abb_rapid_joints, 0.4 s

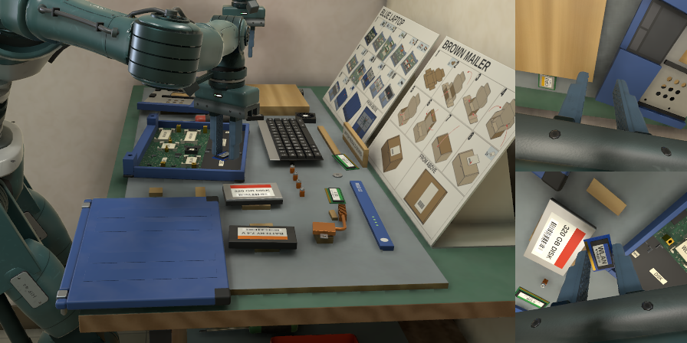R joints 81 60 -91 122 -99 85 25, 378 -232 90, 0 -1 -100, -61 79 0, 27. L joints 100 38 -115 52 -72 80 -95, 597 374 134, 0 0 -100, -97 26 0, 30. Torso joints 420. Base. Camera 58 -1324 506, 31 88 -37, 95 -32 3
T_ROB_R: MoveAbsJ [80.9,59.7,-90.8,121.6,-98.6,85.4,24.9], vmax, fine, tool0;
T_ROB_R: g_MoveTo 26.8;
T_ROB_L: MoveAbsJ [99.7,38.4,-115.4,51.8,-71.8,79.8,-94.8], vmax, fine, tool0;
T_ROB_L: g_MoveTo 30.0;
Set_torso [420.0];
Set_base [0.0,0.0,0.0];

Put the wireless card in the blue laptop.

T_ROB_R: MoveAbsJ [80.1,43.1,-91.2,123.2,-100.1,87.8,20.2], vmax, fine, tool0;
T_ROB_R: g_MoveTo 15.3;
